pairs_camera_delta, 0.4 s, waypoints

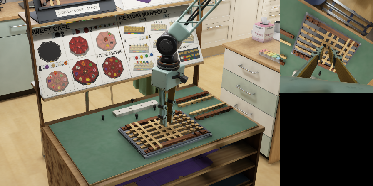R 111 108 1685, -1 89 45, -66 33 -68, 25. Base. Camera 950, 0 -89 -45

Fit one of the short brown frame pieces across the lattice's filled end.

position x=+61 y=-21 z=+37 rotation rx=+0.3 ry=-14.8 rz=-8.2 grip=+6 | base forward=+0 left=+0 turn_left=+0.0
